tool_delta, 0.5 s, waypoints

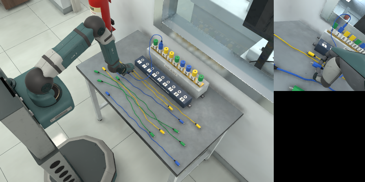R -76 1300 1035, -8 99 14, 82 -2 57, 3, tips 18 33 106, 18 58 109, 6 44 67. Base. Camera 2125, -1 82 57, 100 1 0

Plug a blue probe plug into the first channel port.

R517542413475466452497t500502499i500496498m500500500 B500500500
